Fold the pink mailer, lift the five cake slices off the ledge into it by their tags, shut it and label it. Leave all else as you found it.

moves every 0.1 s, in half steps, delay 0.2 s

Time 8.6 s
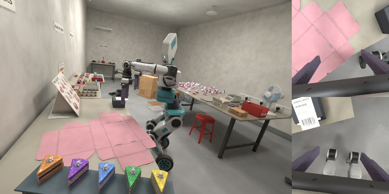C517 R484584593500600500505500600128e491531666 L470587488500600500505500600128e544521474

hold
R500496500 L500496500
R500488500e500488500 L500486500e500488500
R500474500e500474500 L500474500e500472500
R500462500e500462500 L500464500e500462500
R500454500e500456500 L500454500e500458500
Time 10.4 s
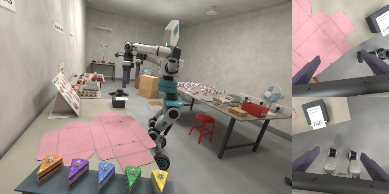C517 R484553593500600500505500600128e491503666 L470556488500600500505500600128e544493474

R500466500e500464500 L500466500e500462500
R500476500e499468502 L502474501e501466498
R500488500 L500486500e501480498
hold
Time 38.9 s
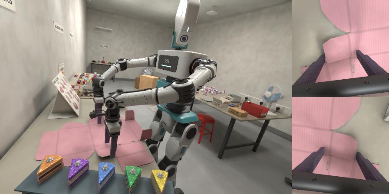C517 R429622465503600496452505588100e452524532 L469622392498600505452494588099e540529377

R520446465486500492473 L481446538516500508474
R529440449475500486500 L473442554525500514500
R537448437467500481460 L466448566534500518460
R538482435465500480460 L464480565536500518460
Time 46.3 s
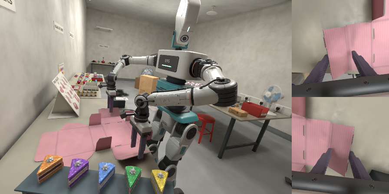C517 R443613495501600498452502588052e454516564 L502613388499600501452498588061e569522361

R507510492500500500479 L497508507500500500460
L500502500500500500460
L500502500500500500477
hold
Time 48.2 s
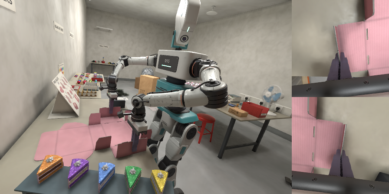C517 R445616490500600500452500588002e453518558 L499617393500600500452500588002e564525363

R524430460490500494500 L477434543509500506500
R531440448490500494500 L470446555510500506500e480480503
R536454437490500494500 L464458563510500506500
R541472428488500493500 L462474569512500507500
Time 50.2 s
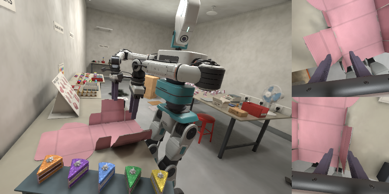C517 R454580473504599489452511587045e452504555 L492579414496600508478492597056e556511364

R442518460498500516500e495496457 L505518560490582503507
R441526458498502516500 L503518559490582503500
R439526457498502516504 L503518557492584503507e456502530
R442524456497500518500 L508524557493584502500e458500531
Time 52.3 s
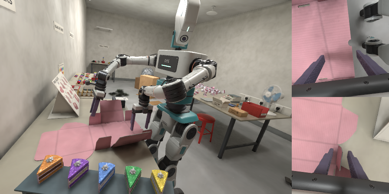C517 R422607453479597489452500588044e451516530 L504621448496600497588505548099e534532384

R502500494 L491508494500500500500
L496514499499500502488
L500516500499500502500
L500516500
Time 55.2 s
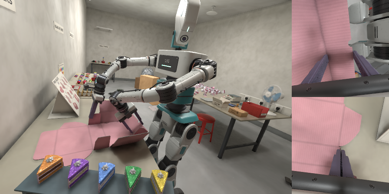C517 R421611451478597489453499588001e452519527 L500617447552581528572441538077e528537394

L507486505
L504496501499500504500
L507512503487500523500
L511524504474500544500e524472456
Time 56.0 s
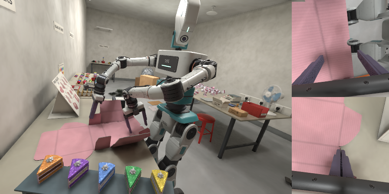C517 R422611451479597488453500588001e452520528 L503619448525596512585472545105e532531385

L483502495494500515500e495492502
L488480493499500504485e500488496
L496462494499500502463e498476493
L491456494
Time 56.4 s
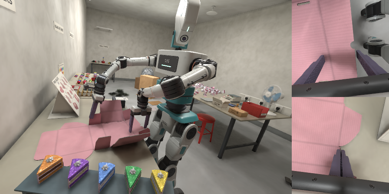C517 R422611451479597488453500588001e452519528 L501623448495600497588506547099e532529384

L483458493500498500477
L480466492501498498500
L471472486501500496475
L467484485504500495500
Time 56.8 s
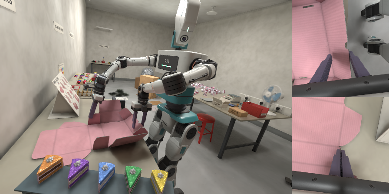C517 R421611451477597489454499589001e452519528 L501615447495600497588506547043e532523383

L466494482505498493478
L477500487
hold
hold
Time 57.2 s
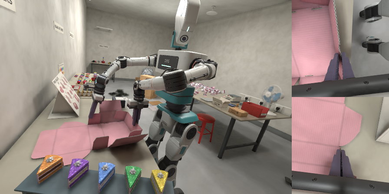C517 R421611451478597488454500589002e452519528 L495610444498600500588502547005e532521382

L503506499
hold
hold
R512490507502500501505e497484507
R525480514
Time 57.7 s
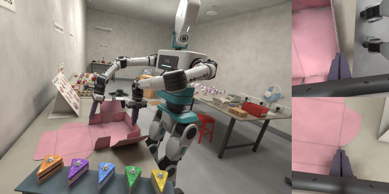C517 R422611451479597488453501588001e452520528 L494610444499600500588501547002e532521382

R537476516501500498500
R544478515
R547482516502498494505
R549486517
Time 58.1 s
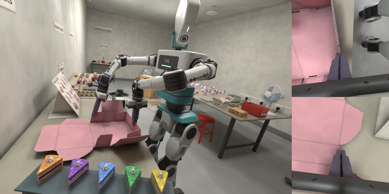C517 R426607454476596488455500589003e451516531 L495610444500600500589500546002e532521382

R551492518
R553498519
R552502520e499494514
R548504519e499490514
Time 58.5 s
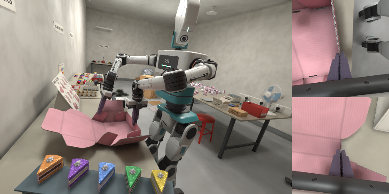C517 R433604458475596488455499589003e451514536 L495610444500600501589500546002e532521382

R536506512
R522506504503496493500
hold
hold
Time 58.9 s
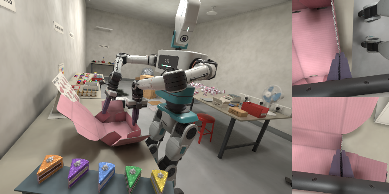C517 R439604461476596488455499589002e450513539 L495610444500600501589499546002e532521382

R516504504494498509490
R520506510489500523500
R521506512486500529500
R521508512487500527500
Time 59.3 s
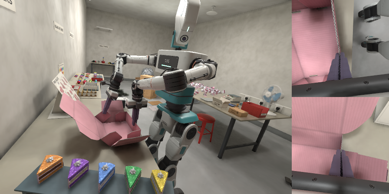C517 R441605462470594485455499589002e450513540 L495610444500600501589499546002e532521382

R521510512486500529500
R523512513486498529500
R523514513486498529500e506538496
R523516511486500529500e509544482
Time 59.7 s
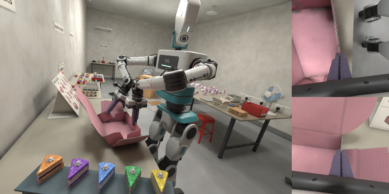C517 R445606464448582475455499589001e451518543 L495610444500600501589500546002e532521382

R523518511486500529500
R522518511486500529500
R520520508486500529500e524568488
R520520508487500527500e529572496
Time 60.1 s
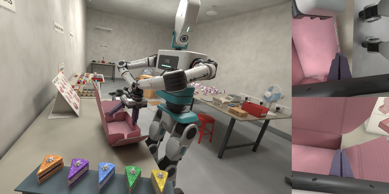C517 R449609466430563465455500589001e453529541 L495610444500600501589500546002e532521382

R515514506494498515500e520544504
hold
R511514504499498502500
hold
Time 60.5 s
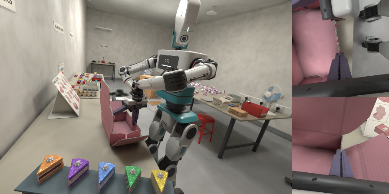C517 R451610467422549462456499590001e458541540 L495610444500600501589500546002e532521382

hold
L498506493498500499520
L502506490498504499500
hold
L500500494500500500518
L499464497
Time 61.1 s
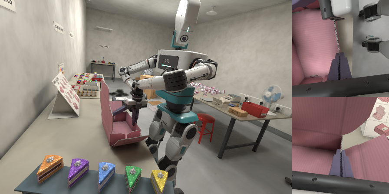C517 R451610467421549462456500590001e458541540 L495610444500600500590500544005e532520382

L499430491
L499422459
L498432424499494497500
L501450410501470498500
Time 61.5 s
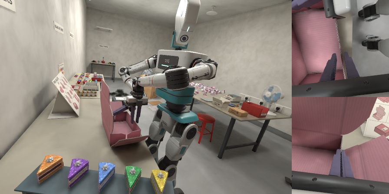C517 R451610467421548462456500590001e458541540 L495603442499600500590500544023e533517379

L505466410503444499500e565474455
L507476410501426498500
L509482411501418498500
L511484412501416498500
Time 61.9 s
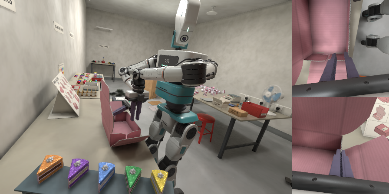C517 R451610467421548461456500590001e458541540 L495591424500600501578500563023e546509369

L511484412501416498500
L508484413501416498500e557488481
L510484414503414499500
L511484412503414499500
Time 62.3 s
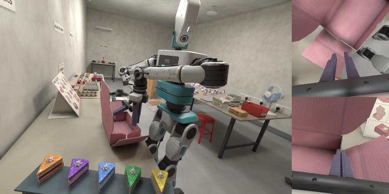C517 R451610467421548461456500590001e458541540 L498587404500600502525498597023e560508362

L510486418501422498500
L504492450500452500500
L500498483
L498500499498498499500
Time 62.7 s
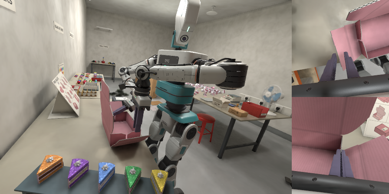C517 R451610467421548461456500590001e458541540 L500584385499600504463496593023e571507359

hold
hold
L518530477
L532560457
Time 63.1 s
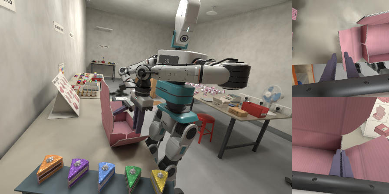C517 R451610467421548461456500590001e458541540 L500583383498600503456496589023e572507359

L522576470e520520497
L499574504502500501500
L475546546509500504500
L461512577516500508500
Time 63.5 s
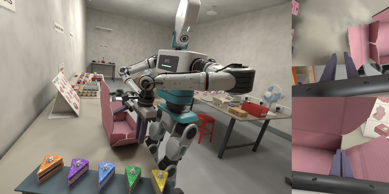C517 R451610467421548461456500590001e458541540 L504594377498600503456496590023e577510359

L454490591521500512500
L453486593522500511500e472506506
L456494590517500507500e462506509
L456510590513500505503e452514513
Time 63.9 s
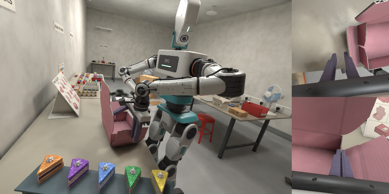C517 R451610467421548461456500590001e458541540 L497599392493599514456484589023e571514360

L469538569e456524515
R498502499500500500500 L496502499500500500500
hold
L496502499
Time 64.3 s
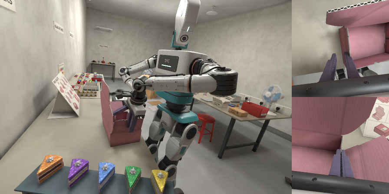C517 R451610467421548462456500590001e458541540 L491595404488597522457475587025e567514361

hold
hold
L492508516
L483514532501502498500
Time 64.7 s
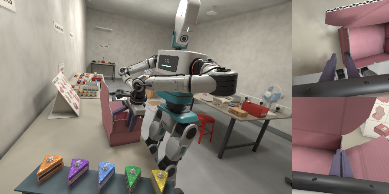C517 R451610467421548462456500590001e458541540 L490595404488597523457475587025e566514361

L481532538501502498500
L484554537
R503504493500496500500 L489566528497500497500
L492552516493500497500
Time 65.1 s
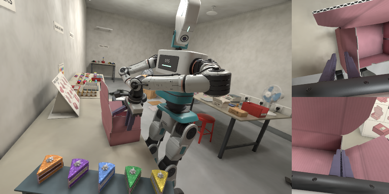C517 R451610468421548463457500590002e458541540 L488598410489597523458475587025e562515362

L492558505477498498500
L489564496463498501500e444506528
L484552485456496519500
L478534480456496541495e489506506
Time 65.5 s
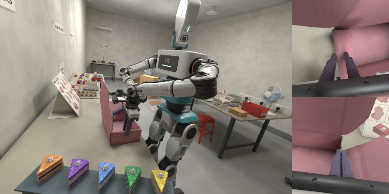C517 R451610468421548463457500590001e458541540 L485609414490599512457485589026e554520366

L473524476458500552500e498520506
L463516475457506554488
L455512472457514556500
L450506470455520555493
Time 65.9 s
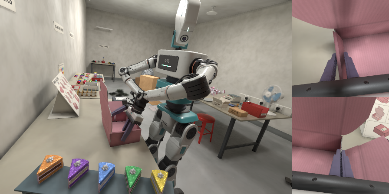C517 R451609467421548462457500590001e458541540 L480616410461590481458501591014e549522369

L462502477467514541486e504542512
hold
L488506487488500504500
hold
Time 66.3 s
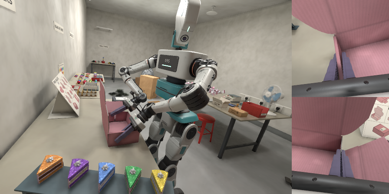C517 R450609468420548463458500591002e458541540 L473617406431566469466509594011e551533371

hold
L494522489489498500505
L494534489
L497536490
L497536490491498496505
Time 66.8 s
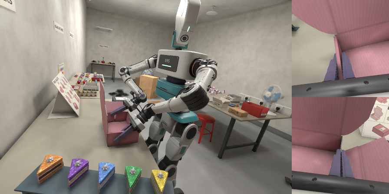C517 R450609468420548463458500591001e458541540 L472617406431565469466508594010e551533371

hold
hold
L501524492
hold
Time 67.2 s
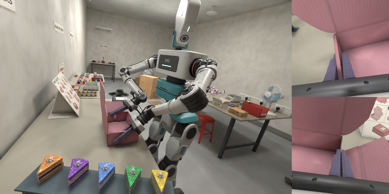C517 R450609468420547463458500591001e458541540 L471618406429563469467509594011e551535372

hold
L501540492494498493508
L501552492
L501550492
L501544492
hold
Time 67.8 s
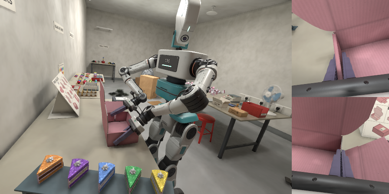C517 R450609468420547463458500591001e458541540 L472620406431565470467508594012e551535372

L497532490488498504508
hold
hold
hold
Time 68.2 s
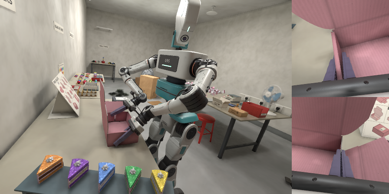C517 R450609468420547463458500591001e458541540 L472621406433568470468509594012e551535372

hold
hold
hold
R496502499500500500500
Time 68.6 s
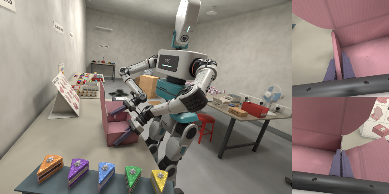C517 R450609468420547463458500591001e458541540 L472622406433568470468510594012e550535372

hold
hold
hold
R499502497500500500520 L497524490491496507505
L497516490491496507510
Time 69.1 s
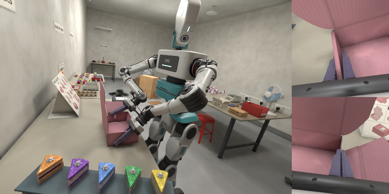C517 R450609468420547463458500591001e458541540 L472622406433568470468510594012e550535372

L497510490491496507503
R501498498503498497526 L497504490
R510472506510498480500 L495502490
R518442520517498462504e471422542
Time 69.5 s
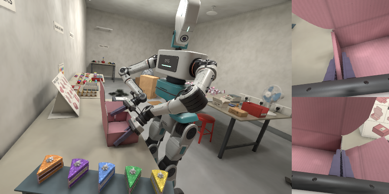C517 R450609468420548463457500590014e458542541 L472621406433568470468510594017e551535372

R513434539522500449500e471396568
R500440556524502443500e487400598
R486452570526502439500e511428620
R479462576526502439500e525458611
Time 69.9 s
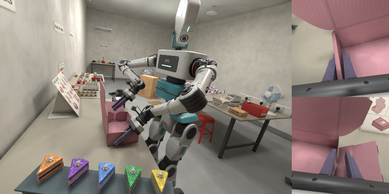C517 R453598474439574470457501590028e453527550 L472621405432566469467511594015e550535373

R473464580526504439495e528478588 L498508493
R473462586527504436500e521484551
R478462579524504439500
R491474544515502463500
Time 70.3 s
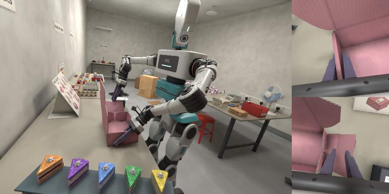C517 R448588491478597488460502592028e457516572 L472621405432566469467511594015e550535373

R499492513
R502504501503498499500
R500504500
hold
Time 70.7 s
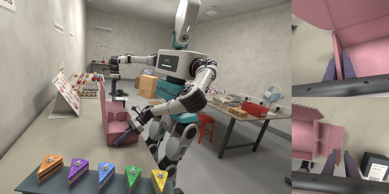C517 R446583500501600497462503592023e459513576 L472621405432566468467511594015e550535373

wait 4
R499502497
hold
hold
R498506506
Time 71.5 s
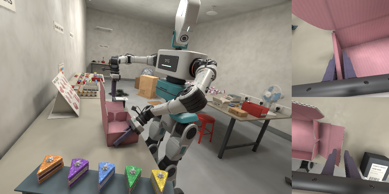C517 R446584500501600497461503592023e458513575 L472621405432566468467511594015e550535373

R484530535
R474558561
R481576544
R495578507498500499500
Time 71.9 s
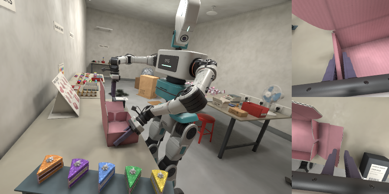C517 R445587503501600497461503592023e460514578 L472621405432566468467511594015e550535373

R514544465494500498500
R527502437487500495500
R533470421481500493500
R535456415480500492500e486494475
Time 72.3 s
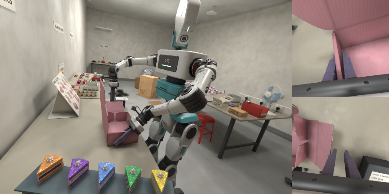C517 R444601506503600495461505592022e461519580 L472621405432566468467511594015e551535373

R535462411481500493500e483494467
R537480411483500493500
R533508421489500496500
R527534436
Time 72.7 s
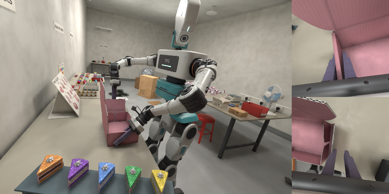C517 R451593487508598481462520590023e458519574 L472621405432566468467511594015e550535373

R520546454
R514548469
R508550480502500501500
R505554487509500504500
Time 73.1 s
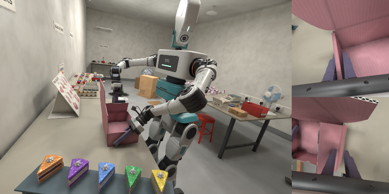C517 R457598473510597477462525589024e455524563 L472621405432566468467511594015e550535373

R497558490518500515500
R488558491521502528500e491512434
R477550493511504549500
R469538492496504565497
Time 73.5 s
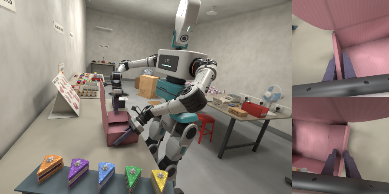C517 R459608469505598482461518590024e454528555 L472621405432566468467511594015e550535373

R461524489488498570500
R453516488485492571490
R445512487487486572500e517544483
R443508486489484567479e517540483
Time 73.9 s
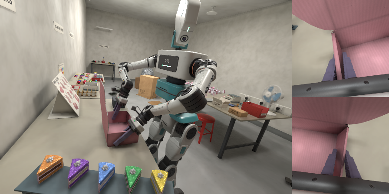C517 R453616467463591483459500591024e455533546 L472621405432566468467511594015e550536373

R461508491494490543500e511526487
R477510498501498520500e505512487
hold
hold
